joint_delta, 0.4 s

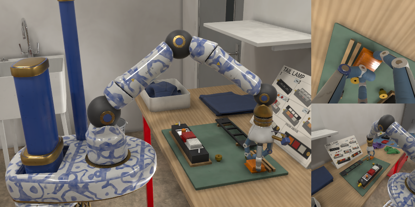R joints -20 47 -33 86 29 56 149, 590 -14 40, 0 1 -100, -99 -16 0, 43, tips 0 17 118, 31 16 149, -33 17 149. Torso joints 540. Base. Camera 243 -1056 676, -1 93 -36, 100 0 -3

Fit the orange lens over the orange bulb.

R488464483498480537509485t500500500i491499499m508499499 B500500500
